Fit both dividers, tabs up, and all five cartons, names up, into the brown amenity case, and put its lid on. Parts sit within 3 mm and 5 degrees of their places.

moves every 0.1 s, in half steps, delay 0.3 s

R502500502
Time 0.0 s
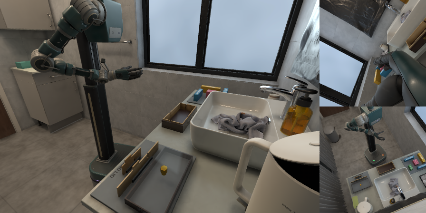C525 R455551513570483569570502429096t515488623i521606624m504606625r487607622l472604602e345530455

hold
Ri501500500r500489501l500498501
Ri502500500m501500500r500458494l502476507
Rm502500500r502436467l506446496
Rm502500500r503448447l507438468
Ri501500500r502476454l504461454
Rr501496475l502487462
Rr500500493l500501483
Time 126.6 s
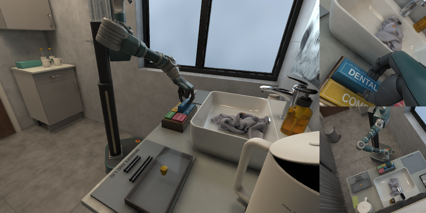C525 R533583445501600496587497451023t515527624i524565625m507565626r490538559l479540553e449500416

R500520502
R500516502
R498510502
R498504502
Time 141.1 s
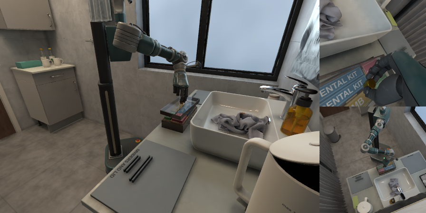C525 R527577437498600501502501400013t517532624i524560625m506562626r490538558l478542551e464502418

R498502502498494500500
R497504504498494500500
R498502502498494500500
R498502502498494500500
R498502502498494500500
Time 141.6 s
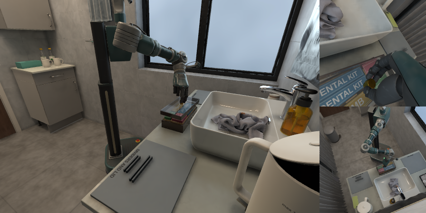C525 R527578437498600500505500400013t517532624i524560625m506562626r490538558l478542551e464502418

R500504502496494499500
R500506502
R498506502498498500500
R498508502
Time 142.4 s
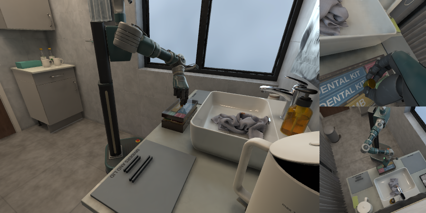C525 R527581437498600496511497401013t517532624i524560625m506562626r490538558l478542551e465503419

R498508502
R498508502
R498508502
R498504502
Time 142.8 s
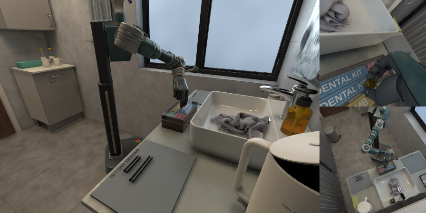C525 R527583437498600496511497401013t517532624i524560625m506562626r490538558l478542551e466503419

hold
R498500502
hold
hold
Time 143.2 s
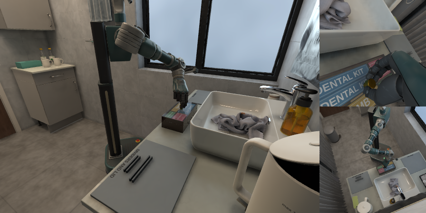C525 R527585437498600496511497401013t517533624i524560625m506562626r490538558l478542551e467503419

Rt500507498i499497499m500496499
R498498502t500499500i500499500m500499500
Ri500501500m500501500
R498496502t500499500i500502500m500502500
Rt500498500i500502500m500503500
R498494502t500497500i500503500m500503500
R498480502t499492500i500509500m500508499r500501503l500499503
R496462499t499487500i500514500m500512499r500500503
R491442495496500497500t499483500i500518500m500516499r500502506l501498506
R482428487489502492500t499486500i500514500m500513500r500501504l500499503
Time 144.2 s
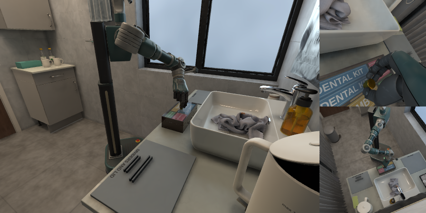C525 R527584437498600496511497401020t517529624i524563626m506565626r490538558l478542551e466503419

R464428470476504484500i500509500
R446438456465506477500r500500502l500500502e434480492
R433450446458506471500r500501502e428476495
R430458443454504471500e433472500
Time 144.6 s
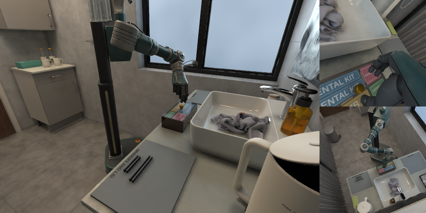C525 R526573436501600493511493401053t515513624i524581626m506581625r490539563l479540556e461501418

R430460441450502472500l500500502
R432462441451500475500
R439466446455498479500
R448470456460496484500l501500501
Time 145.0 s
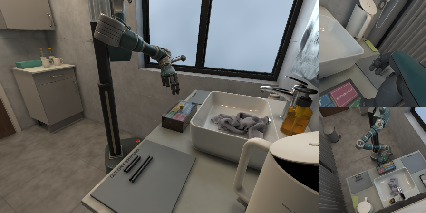C525 R513561423518591463503462407060t515509624i524584626m506584626r490540566l478540558e446495417

R462478468471496490500
R477486480481498493500
R489492490
hold
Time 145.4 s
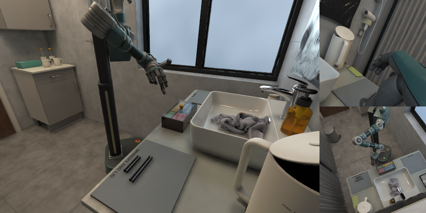C525 R501553411531572438496436423060t515509624i524584626m506584626r490540566l478539559e438487418

hold
hold
R500500502
hold
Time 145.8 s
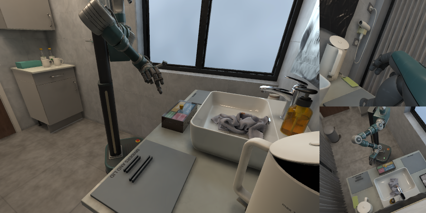C525 R497550407535563430494427431060t515509624i524584626m506584626r490540566l479539560e437484419

R500500502
hold
hold
hold
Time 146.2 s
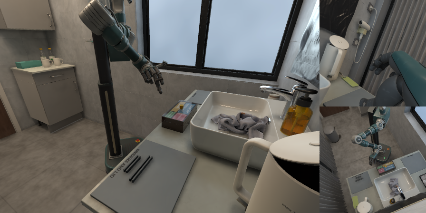C525 R497550407534563430494427431060t515509624i524584626m506584626r490540566l479539560e437484419

hold
hold
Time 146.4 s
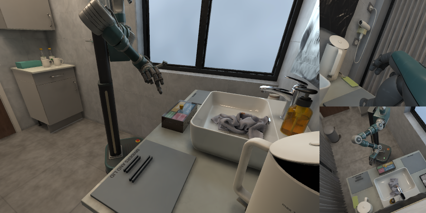C525 R497550407534563430494427431060t515509624i524584626m506584626r490540566l479539560e437484419

hold
hold
R500500502
done
